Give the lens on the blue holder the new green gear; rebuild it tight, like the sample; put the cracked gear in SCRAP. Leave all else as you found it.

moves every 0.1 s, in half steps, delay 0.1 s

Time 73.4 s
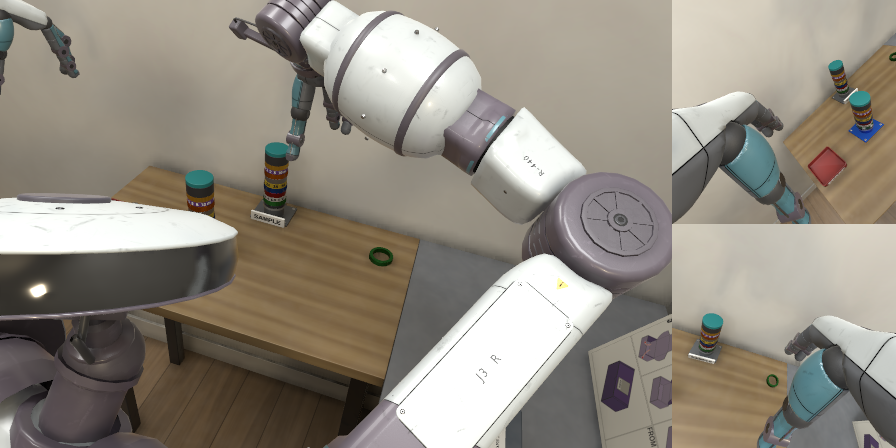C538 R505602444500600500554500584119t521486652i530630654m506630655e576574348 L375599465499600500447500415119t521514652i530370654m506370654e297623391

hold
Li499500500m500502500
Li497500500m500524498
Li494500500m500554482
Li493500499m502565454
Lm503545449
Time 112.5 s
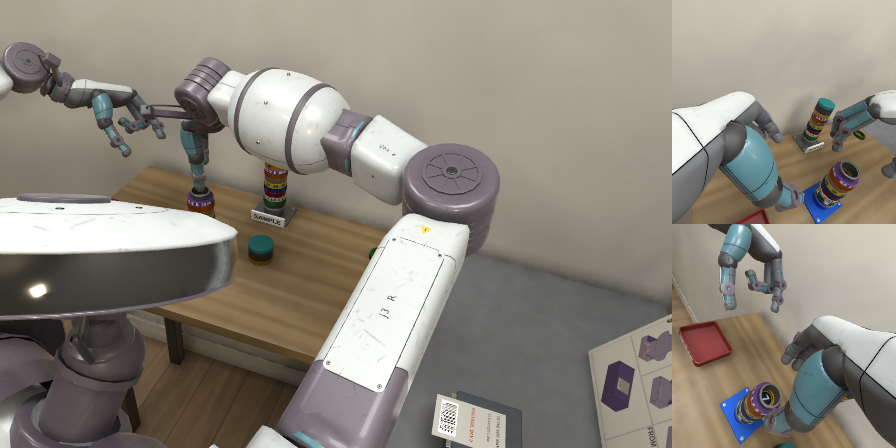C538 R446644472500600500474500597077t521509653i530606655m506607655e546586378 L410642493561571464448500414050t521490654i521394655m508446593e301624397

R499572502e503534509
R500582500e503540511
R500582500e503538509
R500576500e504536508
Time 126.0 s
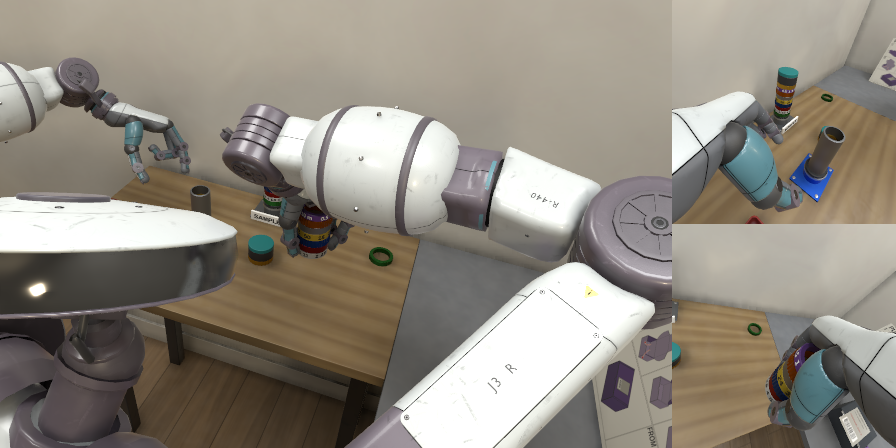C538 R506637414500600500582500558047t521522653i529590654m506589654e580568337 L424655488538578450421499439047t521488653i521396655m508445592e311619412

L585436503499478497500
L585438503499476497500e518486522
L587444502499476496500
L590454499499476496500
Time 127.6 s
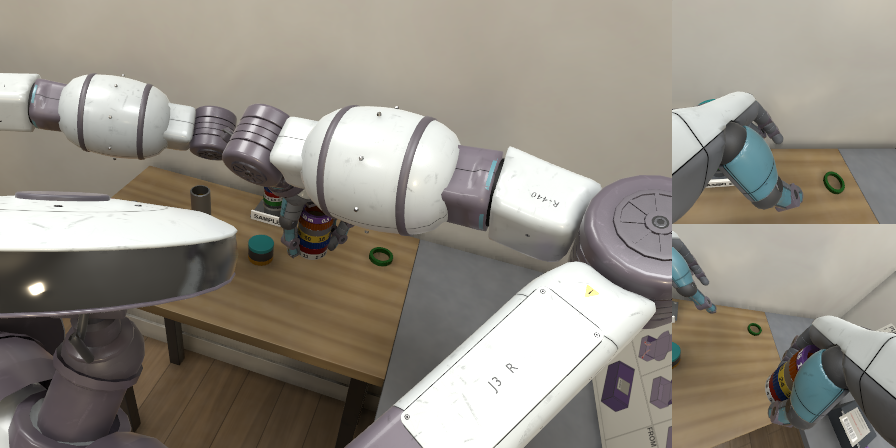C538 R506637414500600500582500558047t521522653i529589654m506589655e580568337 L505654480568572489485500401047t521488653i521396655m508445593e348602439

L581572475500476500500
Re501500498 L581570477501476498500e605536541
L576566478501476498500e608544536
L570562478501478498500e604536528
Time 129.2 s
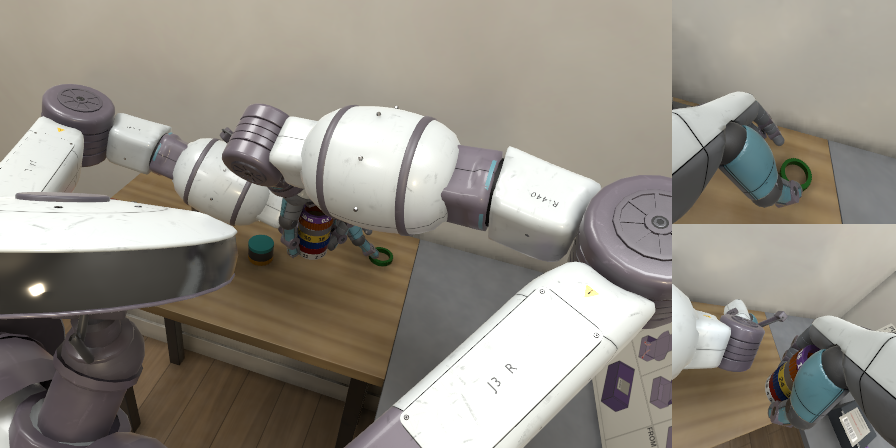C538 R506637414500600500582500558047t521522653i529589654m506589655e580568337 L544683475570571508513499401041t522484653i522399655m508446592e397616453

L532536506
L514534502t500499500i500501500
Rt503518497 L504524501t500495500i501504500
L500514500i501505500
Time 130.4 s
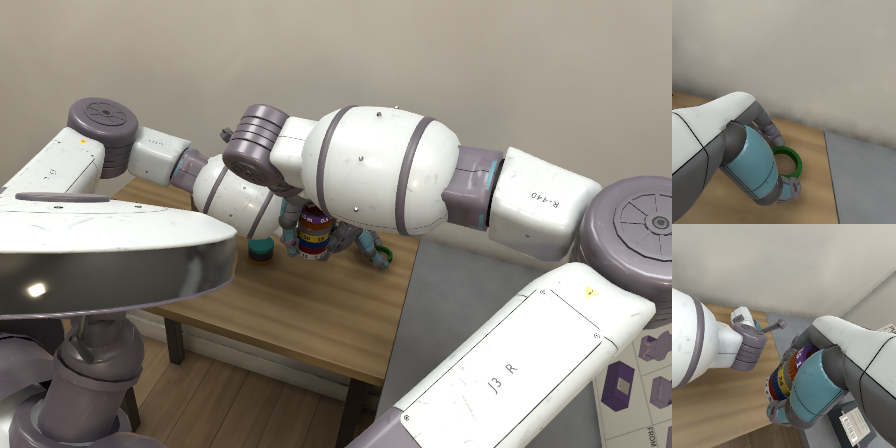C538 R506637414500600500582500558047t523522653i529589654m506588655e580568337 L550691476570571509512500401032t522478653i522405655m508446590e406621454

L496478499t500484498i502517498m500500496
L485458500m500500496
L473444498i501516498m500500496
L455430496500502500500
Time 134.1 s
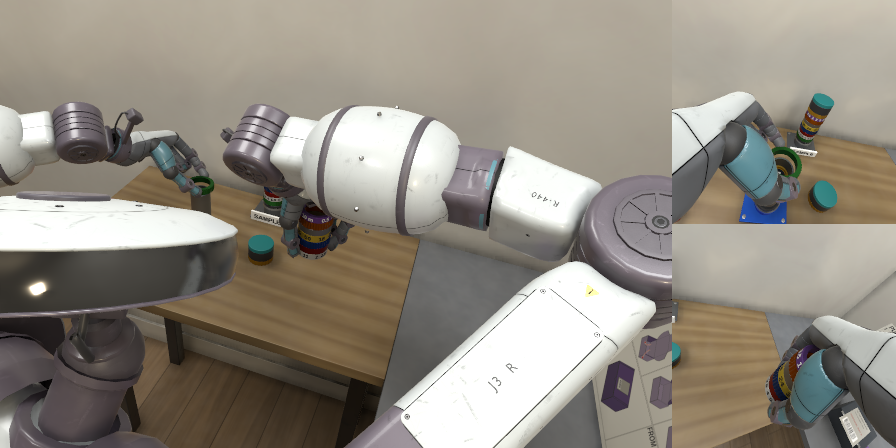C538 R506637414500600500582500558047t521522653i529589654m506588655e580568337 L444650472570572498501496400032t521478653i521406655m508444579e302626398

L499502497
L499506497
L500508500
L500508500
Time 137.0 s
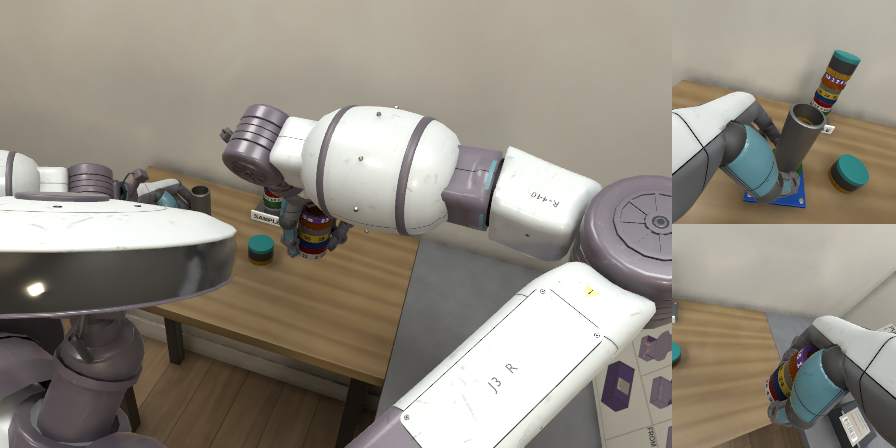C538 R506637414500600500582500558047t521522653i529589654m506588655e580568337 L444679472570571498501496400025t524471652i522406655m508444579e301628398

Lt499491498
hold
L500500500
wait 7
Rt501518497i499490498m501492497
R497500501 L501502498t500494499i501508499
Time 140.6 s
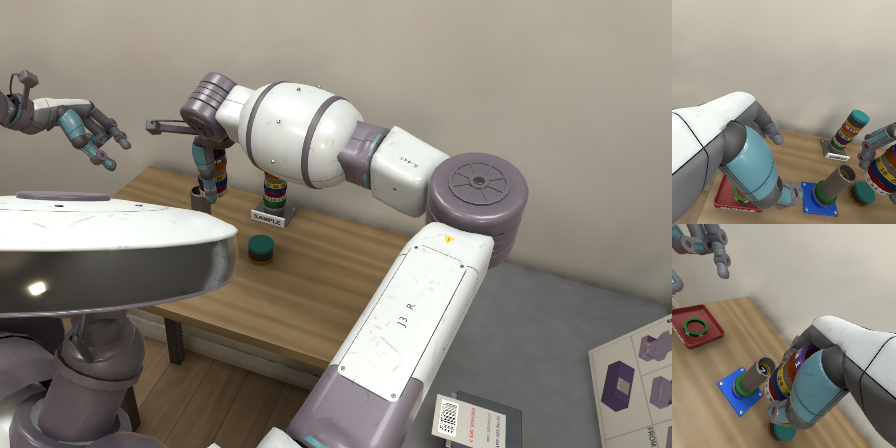C538 R453647465503600499483501599047t522522653i529589654m506588655e552587375 L403639473570571498501496400043t522486653i521398655m508446592e290643370

R473510527502492501500
R477510520500496500500
R483508514
R491506508
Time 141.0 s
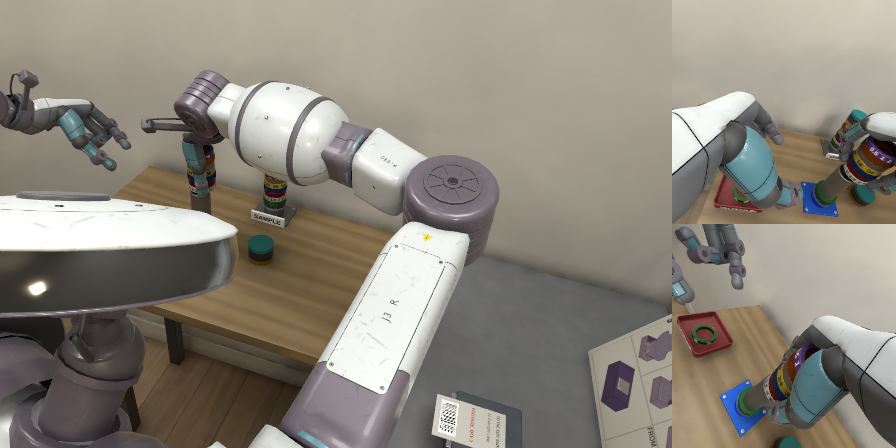C538 R447649471503600500475501597047t522522653i529589654m506588655e547591379 L403639473570572498501496400043t522486653i521398655m508446592e290643370

R497502503502500501500
hold
hold
hold
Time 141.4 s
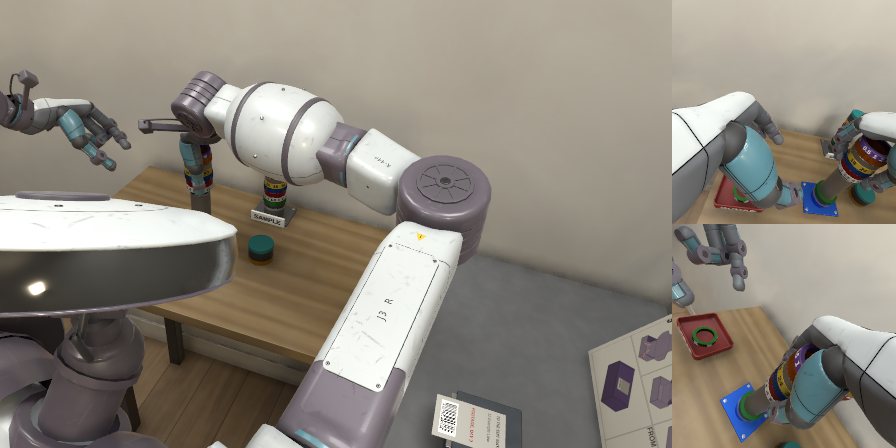C538 R445650472503600500475501597047t522522653i529589654m506588655e545592380 L403639473570571498501496400043t522486653i521398655m508446592e290643370

hold
R500500500t499518497m501493498
R500502500
R500506500e500500500
R500508500e500500500
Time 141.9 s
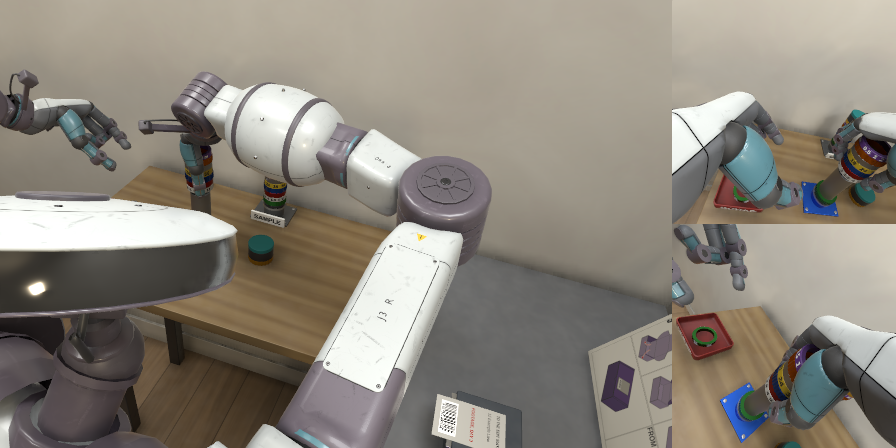C538 R445650472503600500475501597047t521522653i529589654m507588655e546592380 L403639473570571498501496400043t522486653i521398655m508446592e290643370

R500510500e500500500
R498510499
R498508499
R500508500
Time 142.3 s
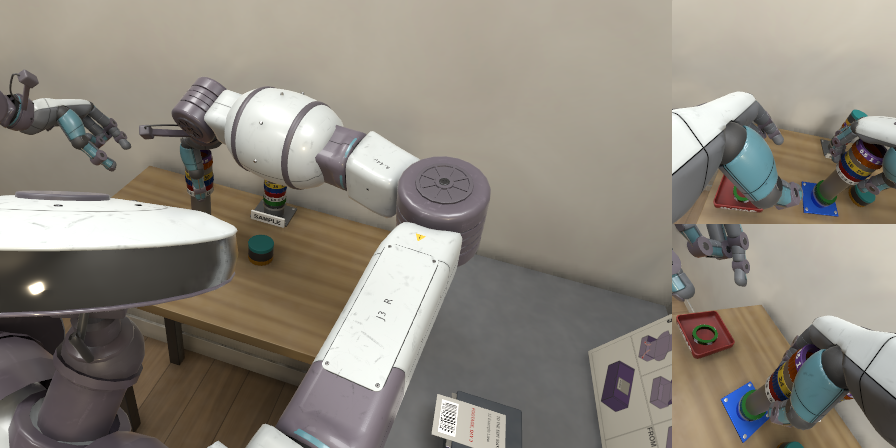C538 R445653472503600500474501597047t521522653i529589654m507589655e545592380 L403639473570571498501496400043t522486653i521398655m508446592e290643370

R500510500
R500510500
R500506500
hold
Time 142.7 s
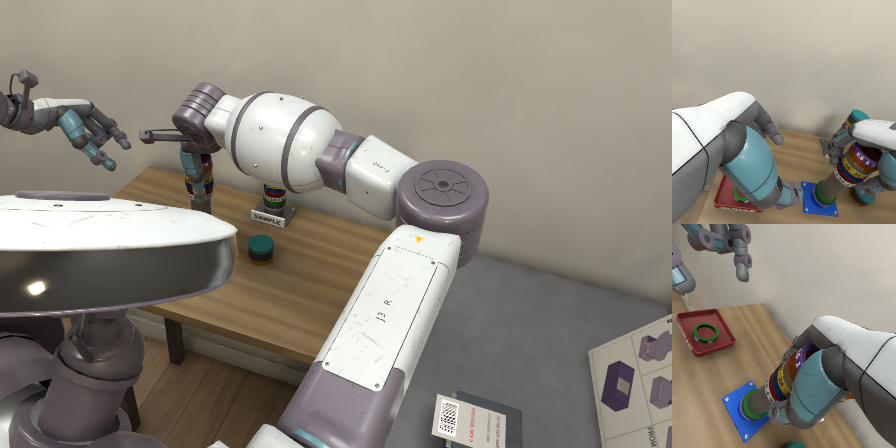C538 R445655472503600500475501597047t521522653i529589654m507589655e545594381 L403639473570571498501496400043t522486653i521398655m508446592e290643370

hold
R501512498
R501526498t501518497
R500538500
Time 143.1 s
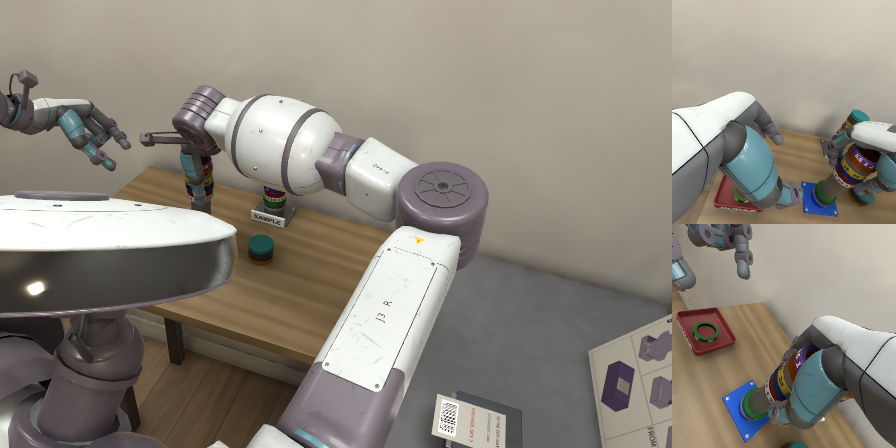C538 R445657472503600500475501597047t521522653i529589654m507589655e546594381 L403639473570571498501496400043t522486653i521398655m508446592e290643370

R500544500e501520504
R500546500e501518504 Le500498500
R500542500e501522504
R500542500e498522506
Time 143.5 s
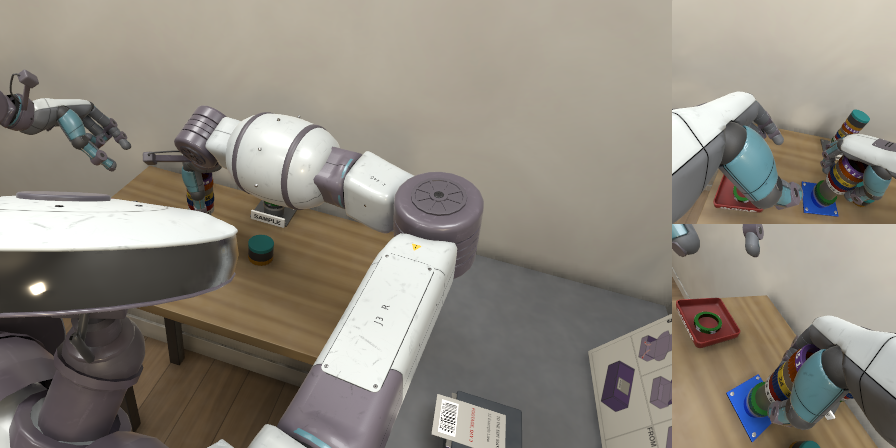C538 R445666472503600500475501597047t521522653i529589654m507588655e546599382 L403639473570571498501496400043t522486653i521398655m508446592e290643370

R500546500e498524506
R500538500e501518503
R500534500e499518504 L500500500
R501524498e501516503
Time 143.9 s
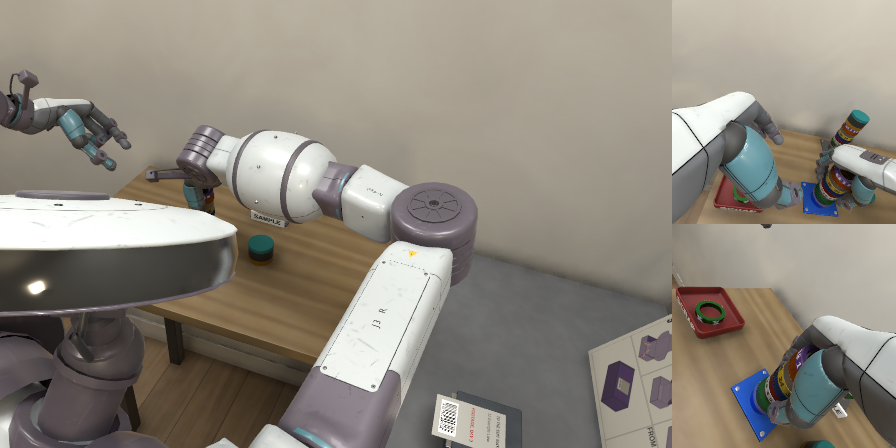C538 R445676472503600500474501597047t521522653i529589654m507588655e546604383 L403639473570571498501496400043t522486653i521398655m508446592e290643370

R500514500e502508501 Le500498500
Re503502499
hold
hold
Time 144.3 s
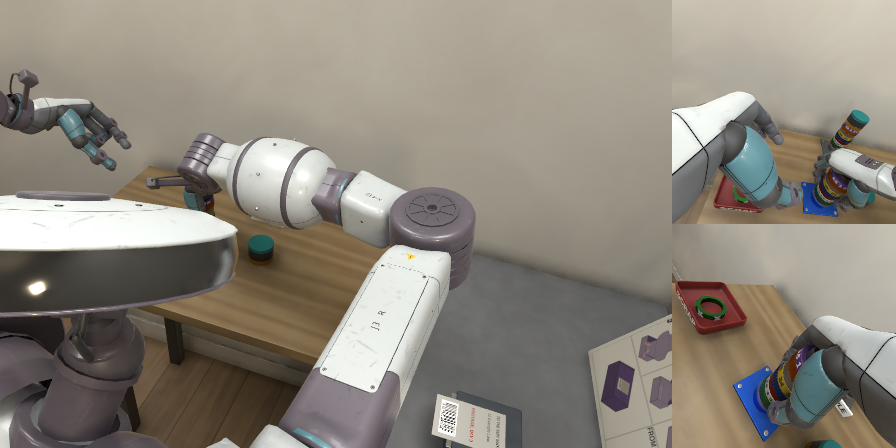C538 R445678472503600500474501597047t521522653i529589654m507588655e546606383 L403639473570571498501496400043t522486653i521398655m508446592e290642370

hold
R500500500t501513498i500493499m500494498
Rt500505500i500498500m500498500
Rt500499500i500501500m500501500
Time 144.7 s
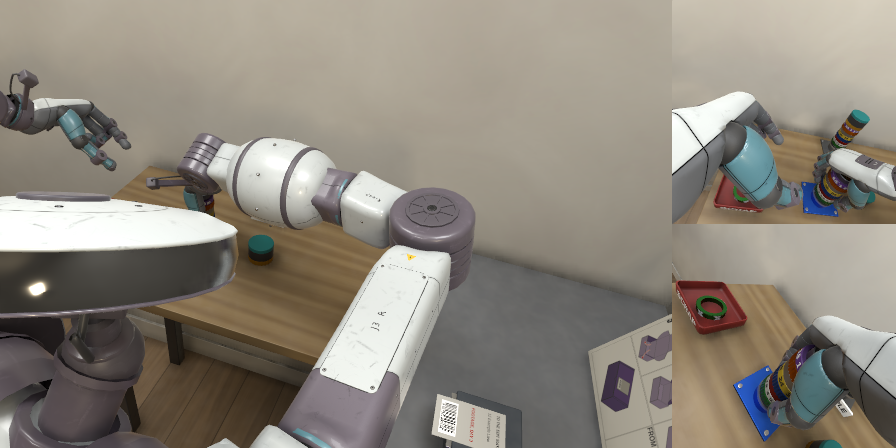C538 R445678472503600500475501597047t521522653i529590654m506589655e546606383 L403639473570571498501496400043t522486653i521398655m508446592e290643370

R500498500
R500486500i500501500m500501500
R500466500499500502500t500499500m500501500
R500436500t500498500i500503500m500503500e502464492
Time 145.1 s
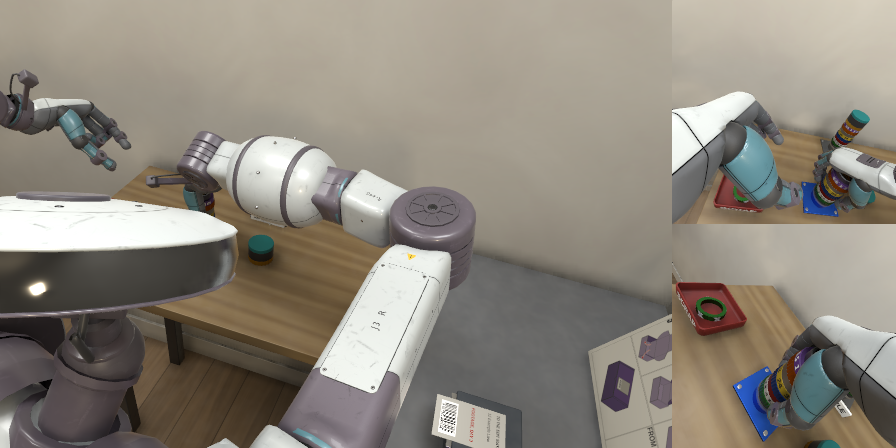C538 R445676472503600500475501597051t521520653i529591655m506590655e546606383 L403639473570571498501496400043t522486653i521398655m508446592e290643370

R502412501499500502500t500494500i500507500m500509500e504452489 Le500500500
R501396498499500502500t500492500i500511500m500513499e502450488
R503396499499500502500t500491500i500511500m500512499e502450486
R520416498499502502500t500495500e514460481
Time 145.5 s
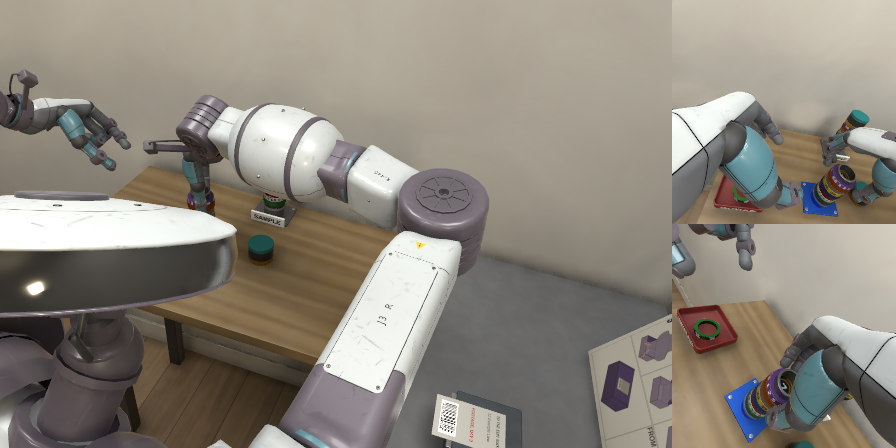C538 R445657472501600500475500597069t521512654i529601655m506602655e547597381 L403638473570571498501496400043t522486653i521398655m508446592e290642369

R542444494499504502500t500499500e526474479
R572478491500508500500e547488469
R592510487500510500500m499500500e564504461
R596538488500510500500e566518462
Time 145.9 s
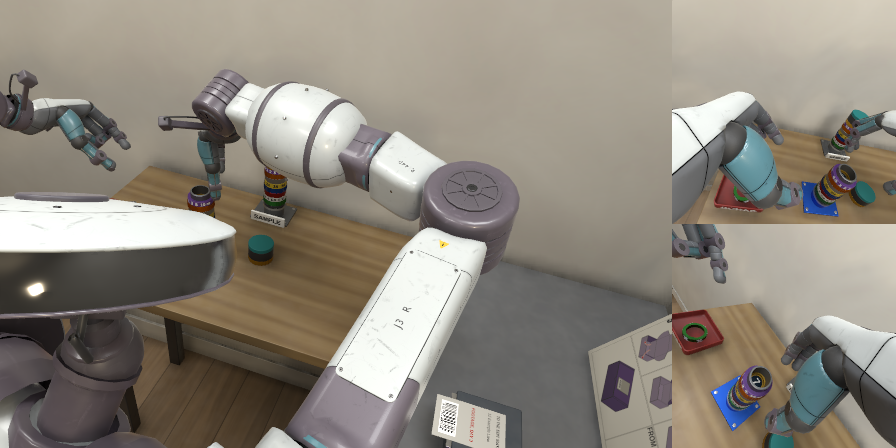C538 R457647470501600500479500598076t521510653i529606655m506606654e553591376 L403639473570571498501496400043t522486653i521398655m508446592e290643370

R590558488498510499500e561528465
R577570488498510499500e553538470
R566570491500508500500e546538474
R548552494499506502500e531528480
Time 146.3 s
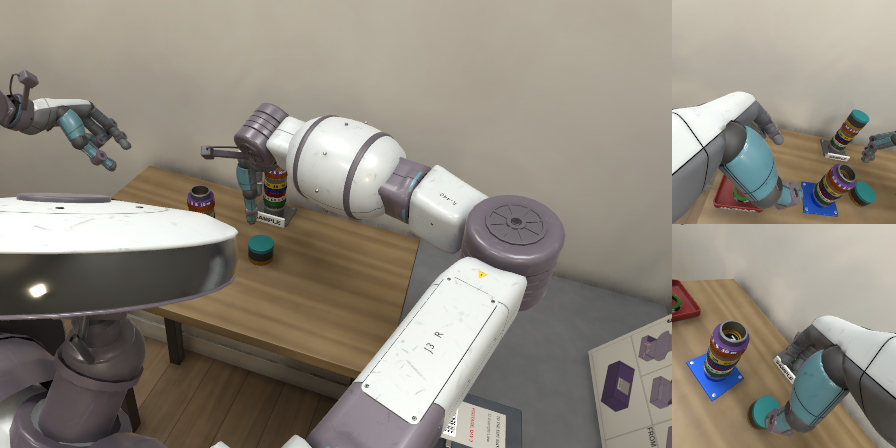C538 R475660467500600500486500599076t521510653i529606655m505606654e566596368 L403639473570571498501496400043t522486653i521398655m508446592e290643370

R531532495500504500500
R514516496
hold
R499500502
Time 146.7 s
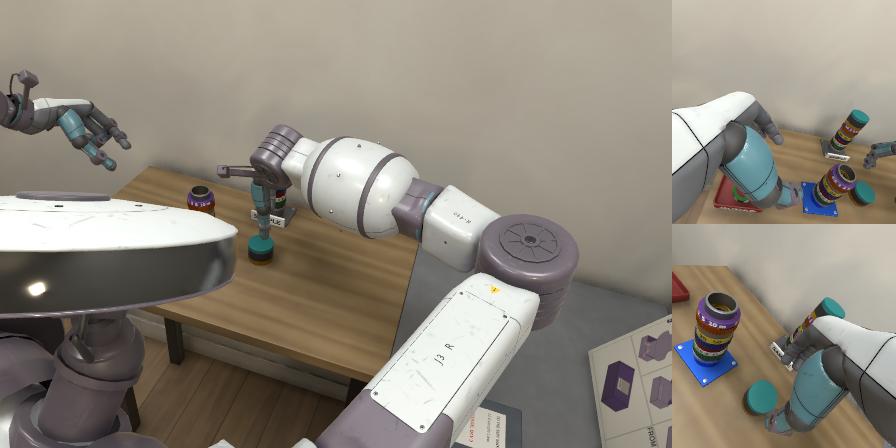C538 R481666466500600500488500599076t521510653i529606655m505606654e571601365 L403639473570571498501496400043t522486653i521398655m508446592e290642369

hold
R500502500
R498512499
R496528501
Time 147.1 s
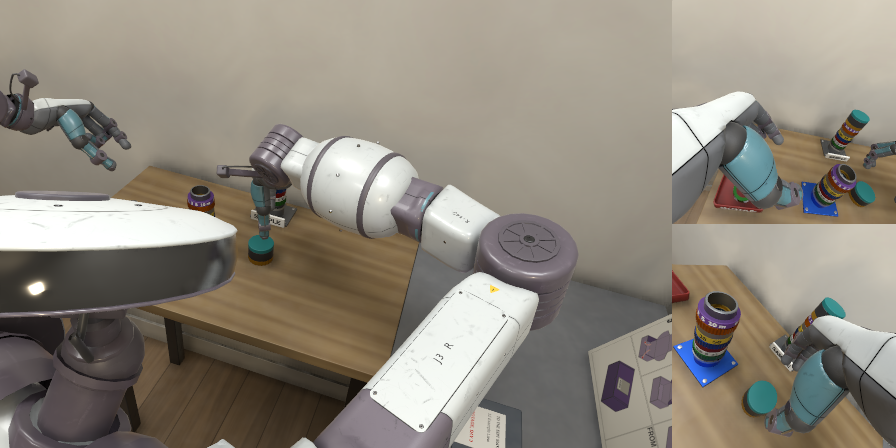C538 R481667467500600500488500599076t521510653i529606655m505606654e571601365 L403639473570571498501496400043t522486653i521398655m508446592e290642369

R493548502
R492564504t501501500i501499500m500498500e495530511
R495570503t501504500i501495500m500495500e495534511
R497562501e498536508
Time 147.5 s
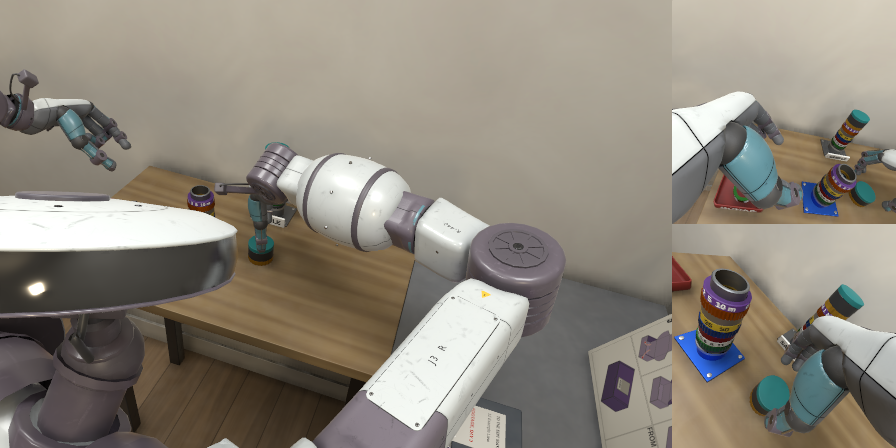C538 R479678467500600500488500599074t521510653i530605655m505605654e570606367 L403639473570571498501496400043t522486653i521398655m508446592e290642369

R499556497t500504500i500495500m500495500e498532506
R500546500t500504500i500496500m500495500e499526504
R500534500t500504500i500495500m500495500e502520501
R500522500t500504500i500495500m500495500e499512502
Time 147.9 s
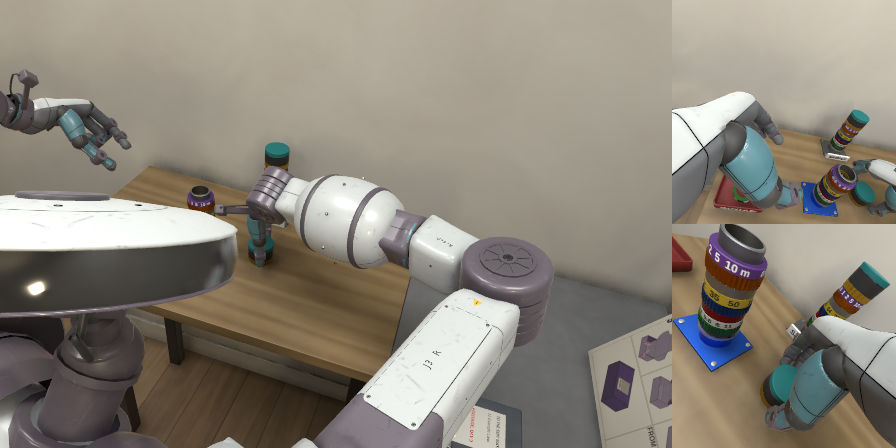C538 R479689467500600500488500599063t522515653i530599655m505599654e570613368 L403639473570571498501496400043t522486653i521398655m508446592e290642370

Rt500504500i500495500m500495500
R498502499500502500500t500504500i500495500m500495500
Rt500504500i500495500m500495500
R500500500t500499500i500499500m500495500
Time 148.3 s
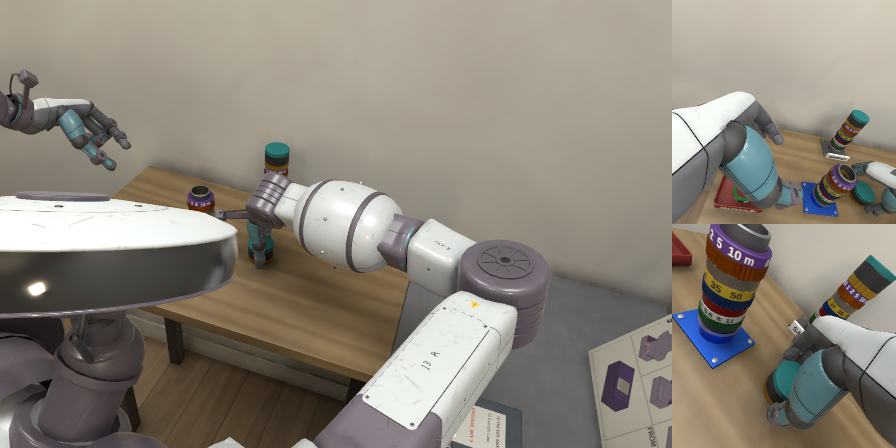C538 R479691467500600500489500599053t522519654i530593655m506593654e570614368 L403639473570571498501496400043t522486653i521398655m508446592e290643370

Rt500505499i500497499m500499499
Rt501516498i500491498m500498499
Rt501525495i499486497m501495498
Rt502525495i499485497m501493498
R500496500t502525495i499483497m500491498
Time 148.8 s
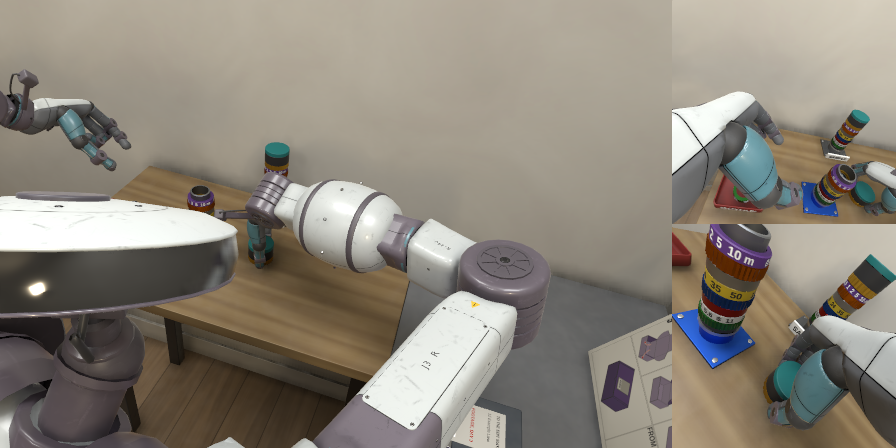C538 R479691467500600500489500599050t521521653i530591654m506592654e570614368 L403639473570571498501496400043t522486653i521398655m508446592e290643370

R500484500500498500500
R498468499500496500500
R496450501500488500500m501491498
R489432501500476500500e505464491
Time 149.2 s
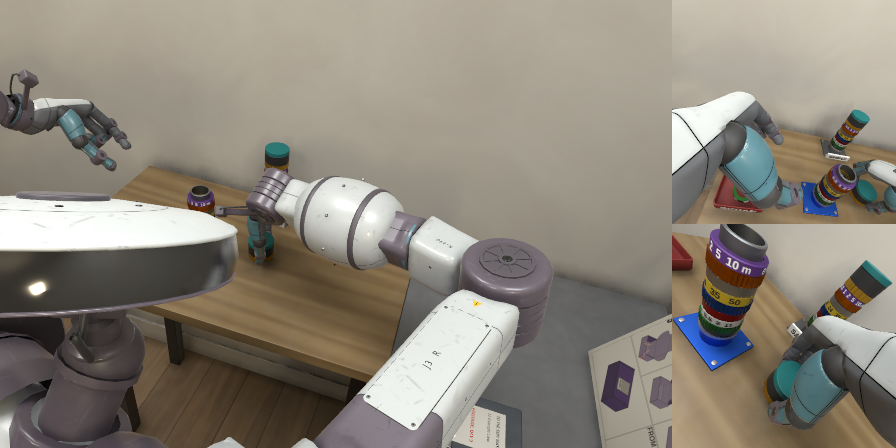C538 R479688467500600500488500599049t521522653i530591655m505591654e570613368 L403639473570571498501496400043t522486653i521398655m508446592e290643370

R482412503499462502500e503454490
R476398503499448502500
R474394502500442500500
R472396504500438500500
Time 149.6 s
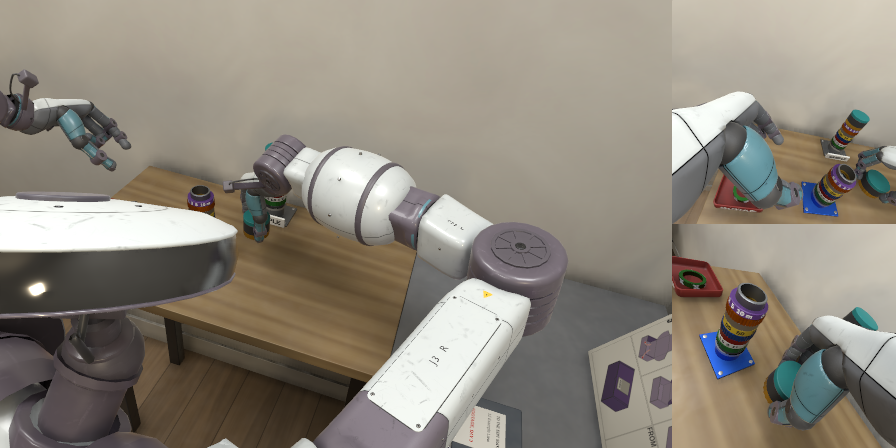C538 R475670467500600500461500592049t521522653i530591655m506591654e571605366 L403639473570571498501496400043t522486653i521398655m508446592e290643370

R462408507499432502500
R451422508497428501500
R439450508497420501500
R422478509497414501500
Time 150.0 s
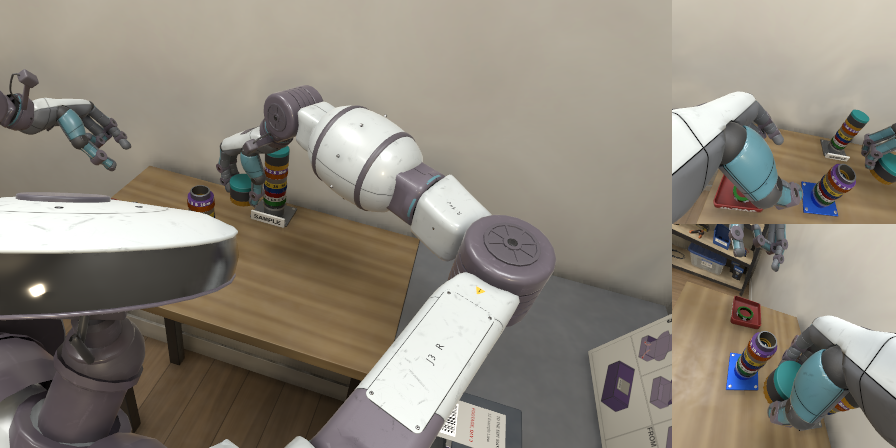C538 R468650469501600500422500563049t521522653i530591655m506591654e565606371 L403639473570572498501496400043t522486653i521398655m508446592e290643370

R417500510497418501500e393538567
R422506507500428500500e394498557
R440508504500450500500e420472536
R459508504500478500500e450460518
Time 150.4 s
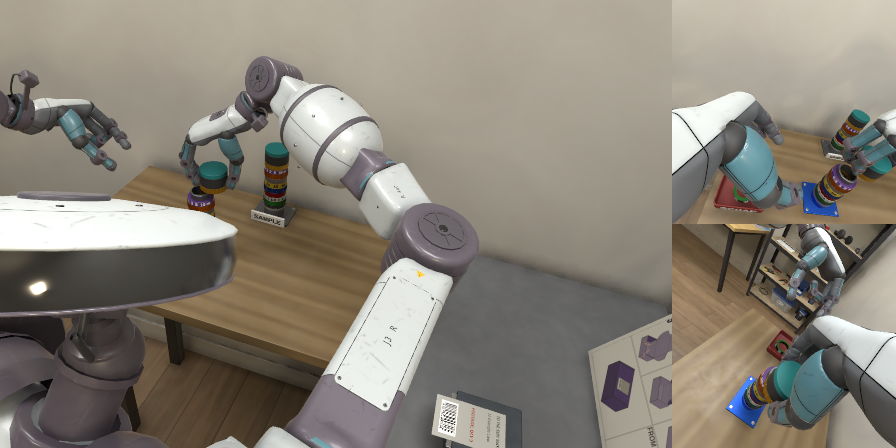C538 R451648471500600500400500508049t521522653i530591655m506591654e544613385 L403639473570572498501496400043t522486653i521398655m508446592e290643370

R480508502e479474506
R494504500500500500500e493488502
Re500500500
hold
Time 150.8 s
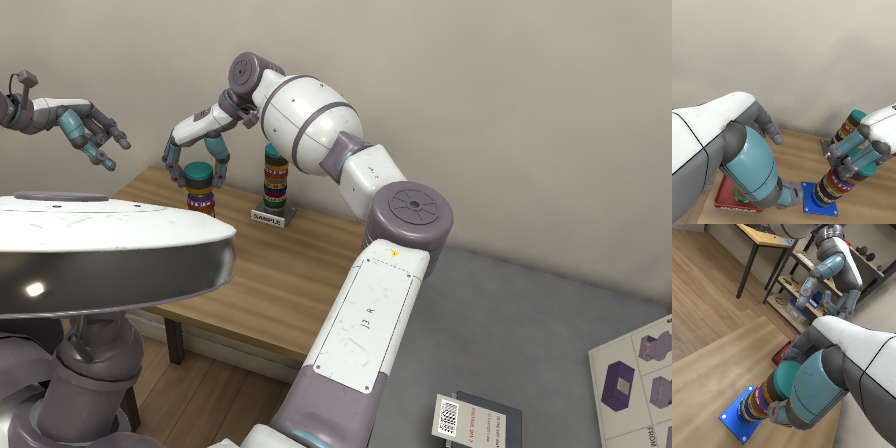C538 R446649471500600500400500498049t521522653i530591655m506591654e537607387 L403639473570571498501496400043t522486653i521398655m508446592e290643370

hold
R500500500
R502504501497500501500
R502506501
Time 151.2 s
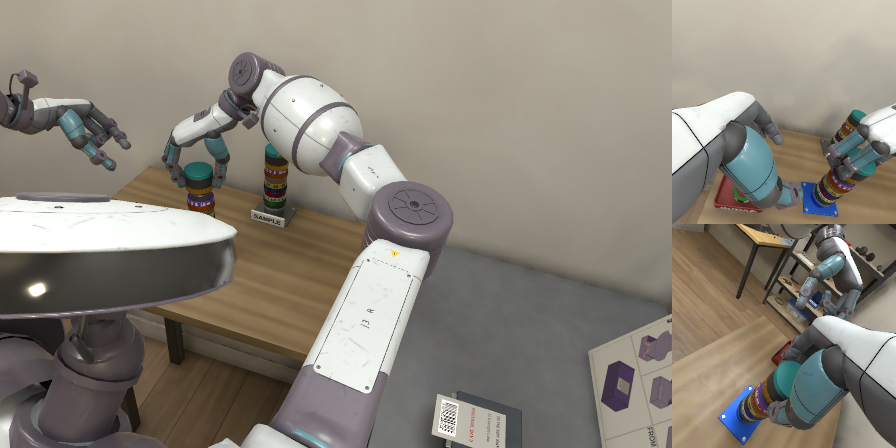C538 R446649471500600500400500498049t521522653i530591655m506591654e537607387 L403639473570571498501496400043t522486653i521398655m508446592e290643370

R502510501497500501500
R500510500
R500510500
R500508500
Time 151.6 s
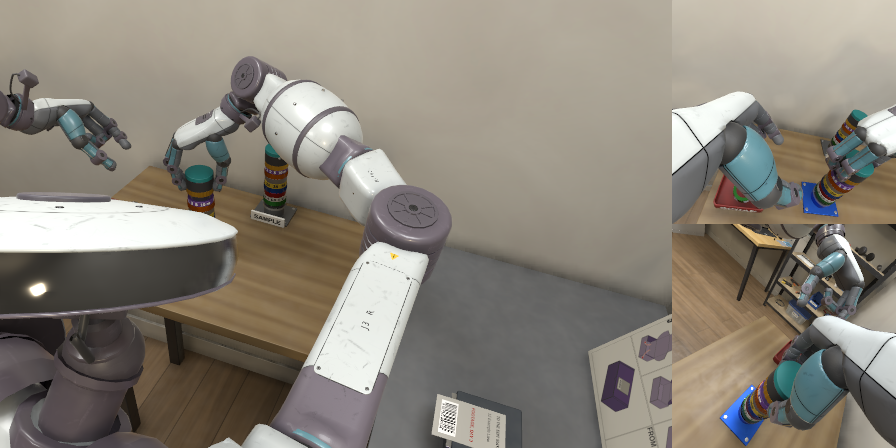C538 R446651471499600498400499498049t521522653i530591655m506591654e537609388 L403639473570571498501496400043t522486653i521398655m508446592e290643370

R500508500
R500508500
R500508500
R500506500
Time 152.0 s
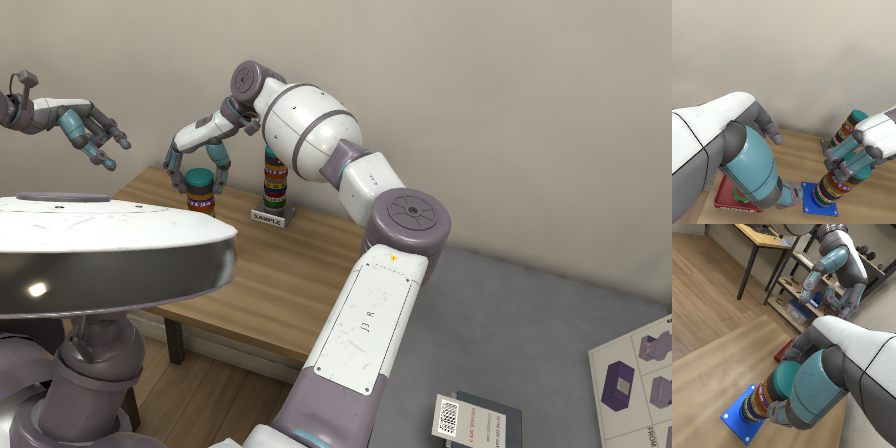C538 R446653471499600498400499498049t521522653i530591655m506591654e538610388 L403639473570571498501496400043t522486653i521398655m508446592e290643370

hold
hold
R499502502500528500500e524480489
R499502502500556500500
R500502500500570500500
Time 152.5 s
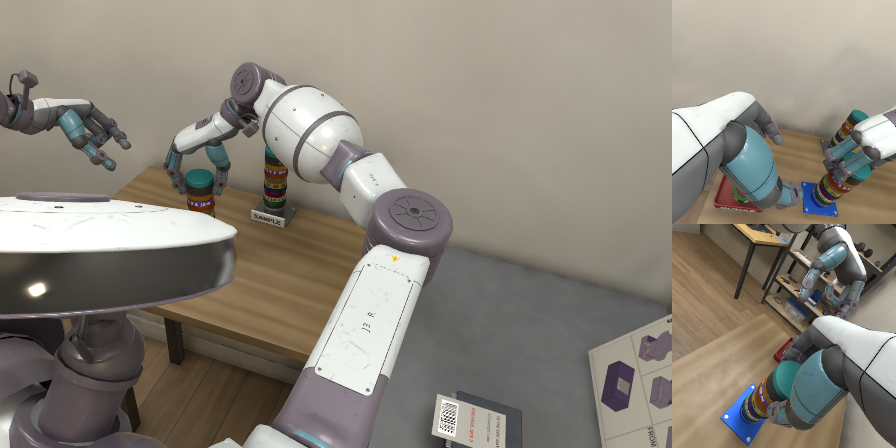C538 R446654471499600498400499506049t522521653i530590655m506590654e540609387 L403639473570571498501496400043t522486653i521398655m508446592e290643370

R499502502500572500500e542430465 Le500502500
R499504502502572501500
R499504502502570501500e506398468
R501504503500568500500
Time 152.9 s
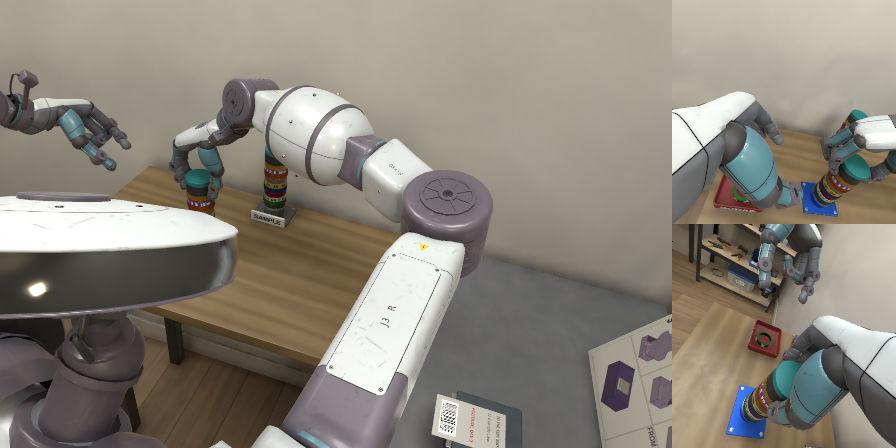C538 R445654471499600499417500555049t522521653i530590655m506590654e548595380 L403639473570571498501496400043t522486653i521398655m508446592e290643370

R501504503500566500500e462386474
R501504503501564498500
R501504503501564498500e450426486
R501504503501564498500e466472500
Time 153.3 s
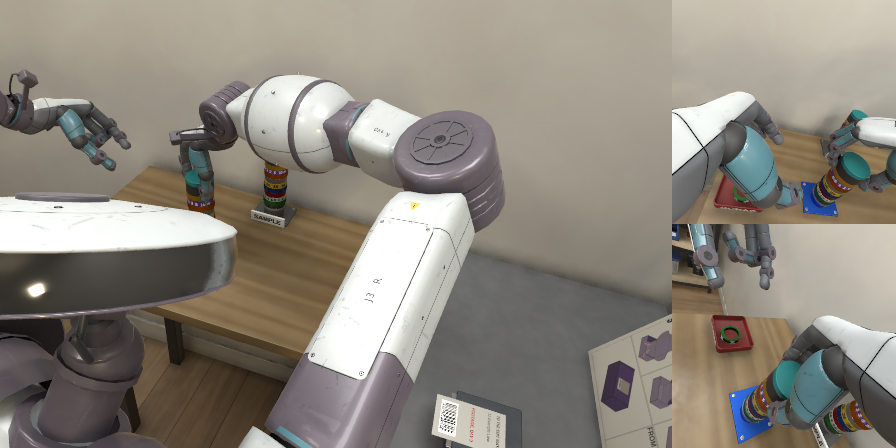C538 R445653472498600499453499588049t522521653i530590655m506590654e541571374 L403639473570571498501496400043t522486653i521398655m508446592e290643370

R501506503501566498500e477506514
R501506503501578498500e474534530
R501504503501590498500e467560544
R501504503501598498500e453584557
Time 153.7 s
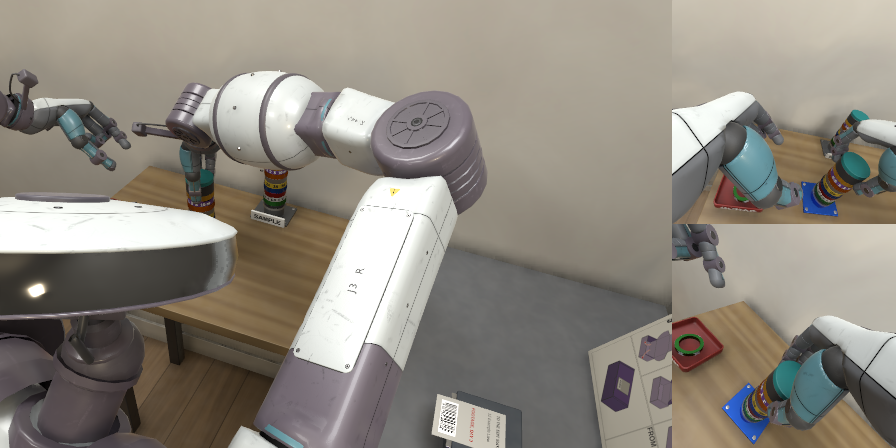C538 R445653472498600501503499600049t522521653i530590655m506590654e535570376 L403638473570571498501496400043t522486653i521398655m508446592e290643370

R501504503499600497500e437594560
R501504503499604497500e412570552
R501504503499608497500
R500504500497598497500
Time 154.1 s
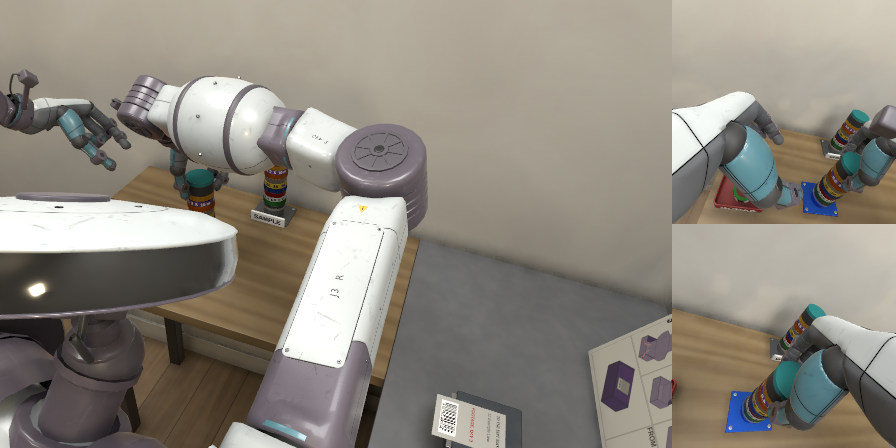C538 R446654472498600502570500571049t521521653i530590655m506590654e523587388 L403639473570572498501496400043t522486653i521398655m508446592e290643370

R500504500497582497500t503525496i500486497m500493498e412522521
R500504500497554497500t502512499i500493499m500496499
R500504500499526497500t501500500i499500500m500499500
R500504500498506499500t501499500i500501500m501500500
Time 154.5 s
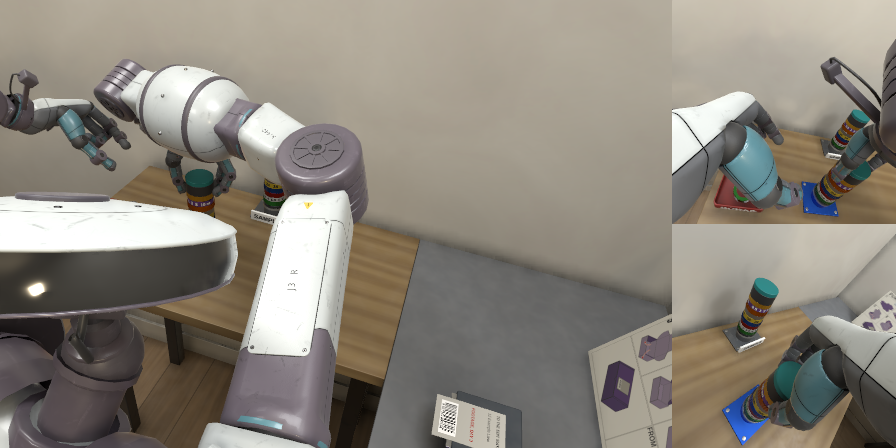C538 R446654472500600502598500519049t520520653i530590655m505590654e506591392 L403639473570571498501496400043t522486653i521398655m508446592e290643370

R500504500498496499500m500501500
R500504500498478499500t501500500i500501500m500501500
R498504499498454499500t500499500i500501500m500502500e543482488
R498502499497428501500t500495500i500506500m500506500
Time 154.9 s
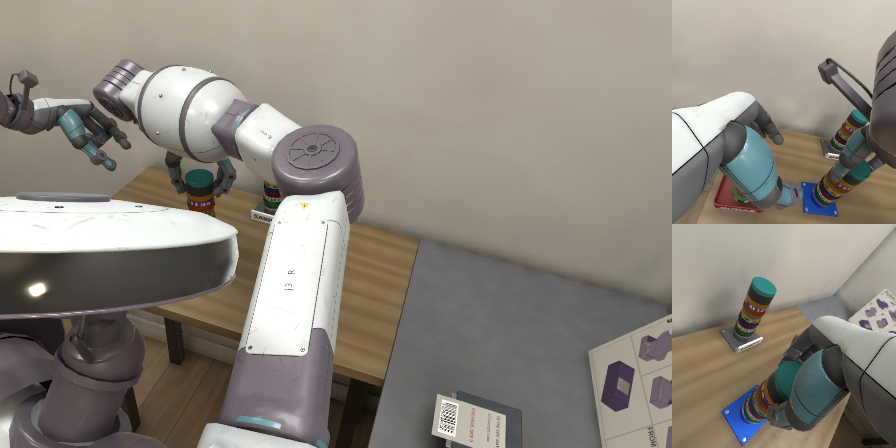C538 R446654473501600502597499523053t521518653i530592655m505592654e506592392 L403639473570571498501496400043t522486653i521398655m508446592e290643370

R499500497499406502500t500495500i500509500m500507500e603502480
R501500498499392502500t500498500i500507500e620528479
R501500498499388502500t500502500i500502500
R501500498499392502500e613534468
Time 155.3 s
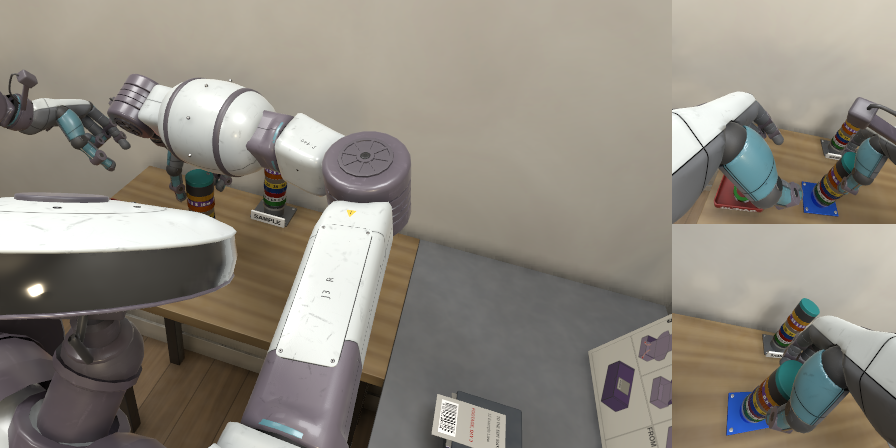C538 R446655472500600501563499577065t521514653i530600655m505599654e525592388 L403639473570571498501496400043t522486653i521398655m508446592e290643370

R499500497499396504500e601534466
R499500497499402504500t500501500e578506466
R501500498501414504500e554476467
R501500498499422504500e541496477
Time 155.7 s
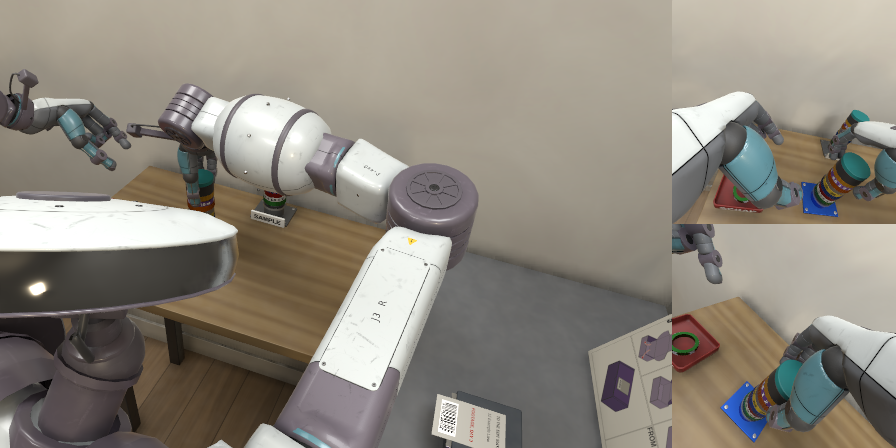C538 R445655472501600500491500600063t521516653i530600655m505599654e544596382 L403639473570571498501496400043t522486653i521398655m508446592e290643370

R500498500499426502500
R502500501499428502500
R502500501499428504500
R500500500499428504500e495572515
